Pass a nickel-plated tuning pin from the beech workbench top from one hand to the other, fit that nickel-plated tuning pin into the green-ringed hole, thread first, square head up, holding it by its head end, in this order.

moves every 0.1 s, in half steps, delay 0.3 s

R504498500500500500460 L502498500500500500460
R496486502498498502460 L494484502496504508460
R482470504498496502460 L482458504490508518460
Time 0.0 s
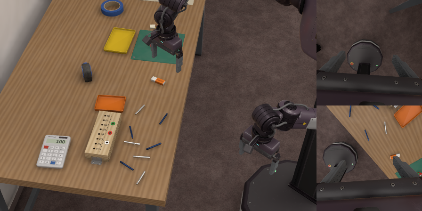C546 R503810602500600500427500569110e548701649 L576836508500600500427500569110e662804523

R470452507496496504500 L470434507485512528500
R462440509494494504460 L460418509479516534500
R458436509494492506460 L456410511477516539460
R454434509494492506460 L454408511477518541460
R454434507494492504460 L454406511479518540460
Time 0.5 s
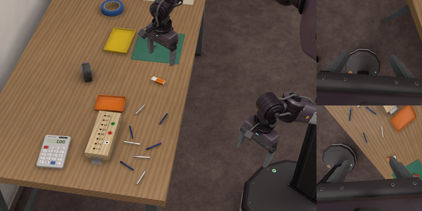C546 R494799604498600496424501565071e550698649 L568820510477596487436494576076e664804519

R456434507494492506471 L454406511479518540460
R456436509494494506500e504476480 L454404511477518541468
R456436509494494506500 L458402513477518541500
R462442507494494504500 L458400515477518541500
R472454505496494504500 L458402515477518541500
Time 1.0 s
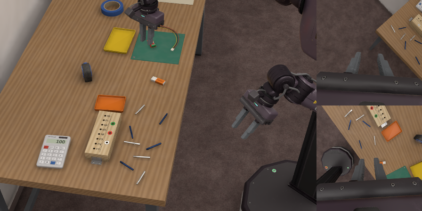C546 R482784606493599490420500560021e553692646 L556797512443579476451491587024e663801510

R484470504498496504500 L456402515479518540500
R496488502 L458402515479518540500
L466412515481516536500
L476430513485512528500
L486456508490508518500
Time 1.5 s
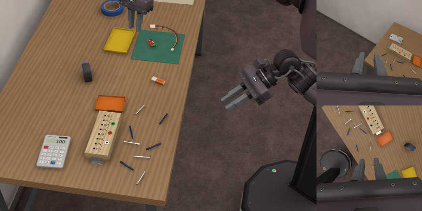C546 R475774607491599487418500557021e553689643 L543770516415546475470496595021e659795499

L496480504
hold
hold
hold
hold
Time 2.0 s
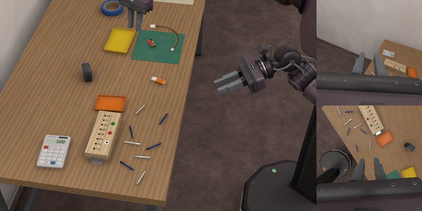C546 R475774607491599487418500557021e553689643 L539760518408531477476500597021e657792496

hold
R508496502 L508500498
hold
hold
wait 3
R504502500 L504502502
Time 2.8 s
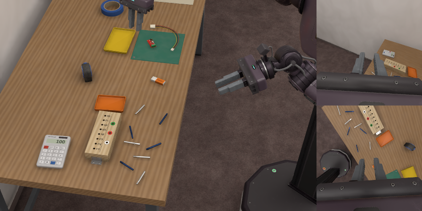C546 R475773607491599487418500557021e554689644 L539760518408531477476500597021e657792496

R504508500e496510492 L504508502e496510502
R504514500e496520492 L504514500e494520502
R504520500e496528494 L504520500e494526504
R504526500e496532494 L502526500e496532504
R504534500e496538494 L502536500e496538504
R504540500e494544494 L504542500e498542504
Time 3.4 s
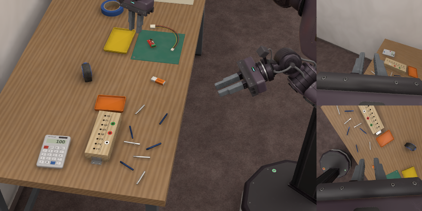C546 R475778607491599487418500557021e553693643 L539764518408531477476500597021e657795495

R504546500e494546496 L504546502e500542502
R504548502e492546496 L504548502e502542500
R506544502e494546496 L504544500e500542502
R506542500e494544496 L504542500e500542502
R504540500e494542494 L504540500e498542504
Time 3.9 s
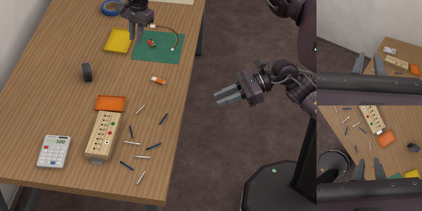C546 R475791607491599487418500557021e553704644 L539777518408531477476500597021e658806495

R504538500e494542494 L504540500e498542504
R504534500e496542494 L504536500e496542504
R504536500e496542494 L504536500e496542504
R504538500e494542494 L504538500e496542504
R504538502e494542494 L504538500e496542504
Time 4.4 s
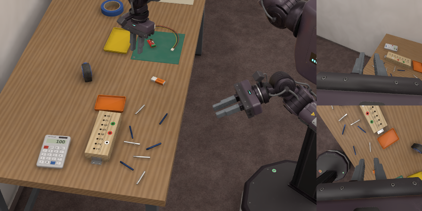C546 R475801607491599487418500557021e553716644 L539788518408531477476500597021e658818495

R504538502e494544494 L502540500e498542502
R504538500e494542494 L502540500e496542502
R504540500e494544494 L504542500e498542502
R504538500e494544494 L504538502e498542504
R504536500e494542494 L504536502e496542504
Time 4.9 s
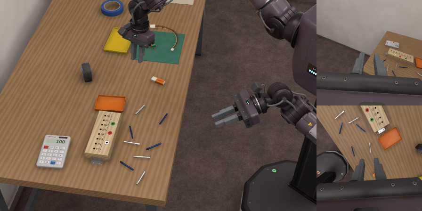C546 R475813607491599487418500557021e553727644 L539799518408531477476500597021e658829495

R504540500e494542494 L504540500e498542504
R504540500e494542494 L504540500e498542504
R504538500e496542494 L502538500e496540504
R502538502e496542494 L502540500e498540502
R504538502e496542496 L504538500e498540502
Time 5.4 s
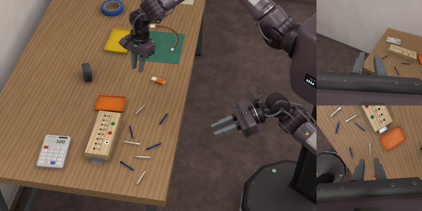C546 R475824607491599487418500557021e553738644 L539811518408531477476500597021e658841495

R504536500e496542496 L504536500e496542504
R504536500e496542494 L504538500e496542504
R504538500e494544494 L502540502e498542504
R504540500e494544496 L502540500e498540504
R502540500e494542494 L504540500e498540502
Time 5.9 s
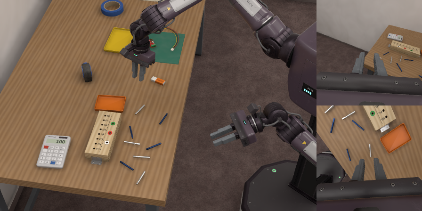C546 R475836607491599487418500557021e553750644 L539823518408531477476500597021e658852495

R502538500e496542494 L504538500e498542502
R504538500e496542496 L502538500e496542504
R504536500e496542496 L502538500e496542504
R504538502e496542496 L504540502e498542502
R504538502e496542496 L504540502e498542502
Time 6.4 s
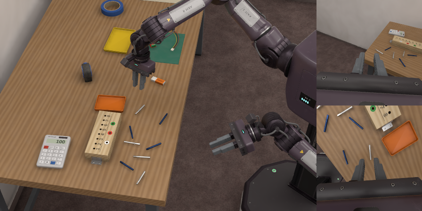C546 R475848607491599487418500557021e553761644 L539834518408531477476500597021e658863495

R504538500e496542494 L504538500e498542504
R502538500e494542494 L502538500e498542504
R502536500e494542494 L502538500e498540504
R504532500e496540494 L502532500e496540504
R504526500e500536494 L504524500e492540506
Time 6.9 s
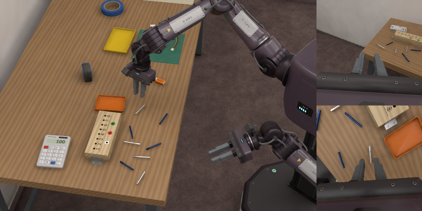C546 R475858607491599487418500557021e553772644 L539844518408531477476500597021e658875495

R504518500e498526494 L504518500e494530506
R502510500e496516494 L502512502e496516504
Le498504502
L504502500
hold
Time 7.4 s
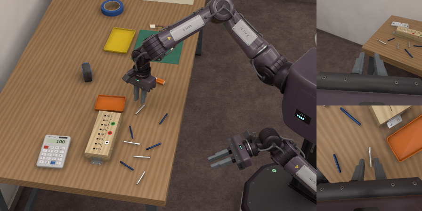C546 R475865607491599487418500557021e553780643 L539851518408531477476499597021e657883496

hold
hold
R502516502502500498500
R502534502506500496500
R500546500508500494500
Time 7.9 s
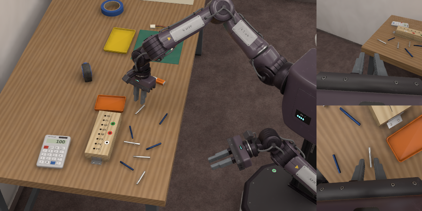C546 R475865607491599487418500557021e553780643 L540851518408531477476500597021e657883496

R500548500508500496500
R502538502504500498500
R502524502
R502514500
R504508500
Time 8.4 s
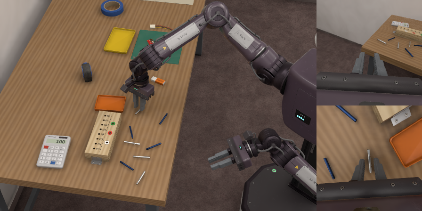C546 R475876607495600492418500557021e548784639 L539852518408531477476499597021e657883496

R504504500
hold
hold
R504504500500500500479
hold
hold
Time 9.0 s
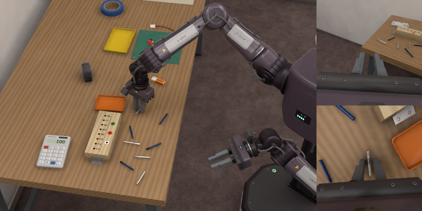C546 R475878607495600492418500557021e547785639 L540851518408531477476500597021e657883496

hold
hold
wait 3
R502480502500508500500
R504456496500516500500
R511442470500522500500
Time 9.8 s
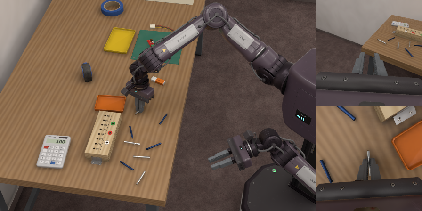C546 R475878607495600492418500557006e547785639 L540851518408531477476500597021e657883496

R523446445500528500500
R532468421500528500500
R534488407500526500500
R536498401500526500500
R536500399500526500500
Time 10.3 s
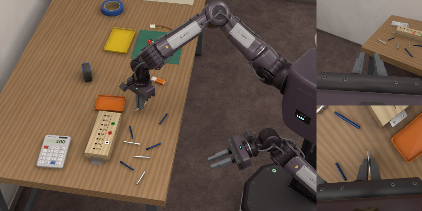C546 R479867596493600494432500573006e549781637 L540851518408531477476500597021e657883495

R536498399500524500500
R536498401498524500500
R536498401498526500500
R536498401498526500500e479516438
R536498401498526500500e477522436
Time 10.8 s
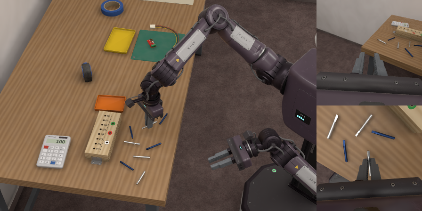C546 R488867568492600496452500588006e546780624 L539851518408531477476500597021e657883495

R534504407500526500500e481522432
R525524433500526500500e479530446
R515544464500526500500
R506544488498520500500
R504534498498512500500
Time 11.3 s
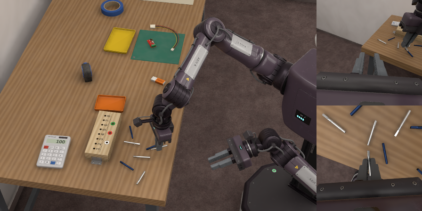C546 R496868544491600498473500596006e541785608 L540851518408531477476500597021e657883495

R504522502
R502512500500500502515
R502504500
R502502500500500500500
hold
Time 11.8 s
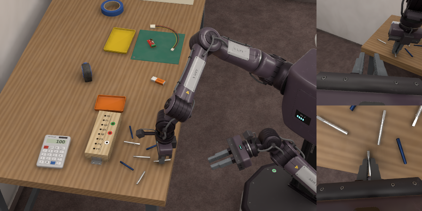C546 R497878542491600499486500599006e538789607 L540851518408531477476500597021e657883495

hold
hold
R502498506 L498500506
R502472508 L482506516498502500500
R500444508496498498500 L467514531498504500500
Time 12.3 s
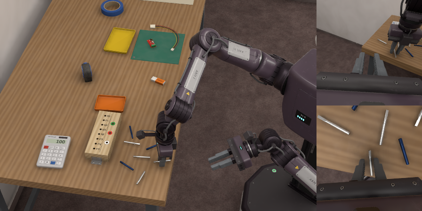C546 R497878541491600498486500599020e538789606 L540851518408531477476499597021e657883495

R492428516482492488500 L453522543500504500500
R485430530466486481500 L441528551500506502500
R479440540457482475500 L437530557500506502500
R481452542455482473500 L437530557500506500500
R481456540455482473500 L437530553500506500500
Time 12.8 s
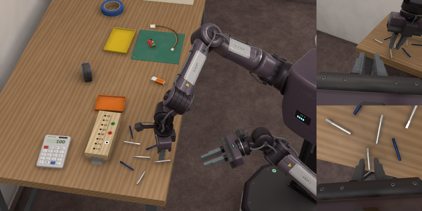C546 R496866544497599489482511598021e540787618 L530856525407531480479500598021e649880498

R481456540455482475500 L441530551500508500500
R483454542455482473500 L453524543500506500500
R483454544455480473500 L467516531500504500500
R481452542453482475500 L482508516
R481452540455484475500
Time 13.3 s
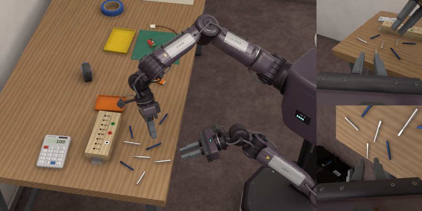C546 R489853556526583450475556579021e539793630 L512864540406531485484501599021e638877509

R487458536464484479500e483522472
R493470528474486485500e486528492
R498484518486494490500
hold
hold
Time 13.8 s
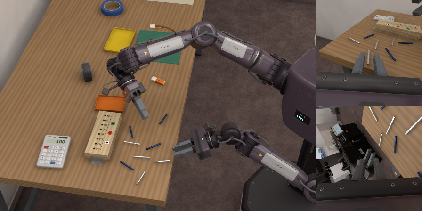C546 R483842567551550430481586547021e536796624 L508866543406531486486501599021e636877511

hold
hold
hold
L502496502
hold
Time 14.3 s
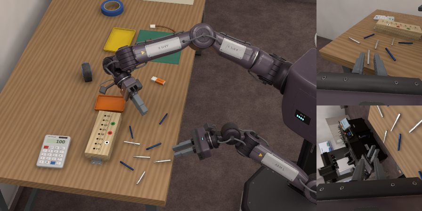C546 R483841568554546429483588544021e536797625 L509866543406531486486501599021e636877511

hold
L502498500
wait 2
L490508498e490490498
L476518497e482480494
L466528497502500500500e478476498
L466532497e478478502
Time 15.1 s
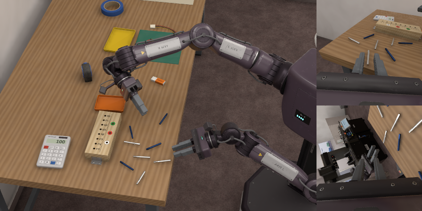C546 R483841568554546429483588544021e536797625 L507867543406531486486501599021e635876510

L478528496e486486504
L494520498
L502514500
L504510500
L502504500
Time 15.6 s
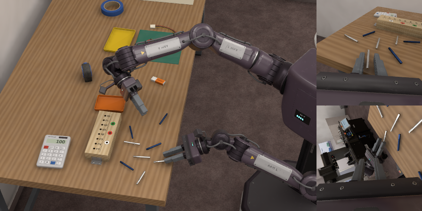C546 R483841568554546429483588544021e536797625 L500875542406531486486500599021e632871510

hold
L502500500
L502500500500500500479
hold
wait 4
R504498502 L502500502
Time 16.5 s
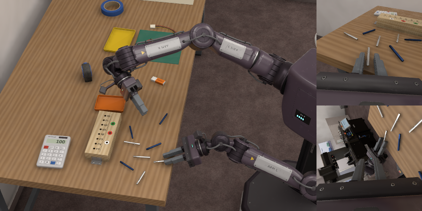C546 R483841568554546429483588544021e536797625 L500876542406531486486500599021e632872510

hold
hold
hold
R508500498500498500500 L514472504504506502500
R512502496 L524444507508512506500
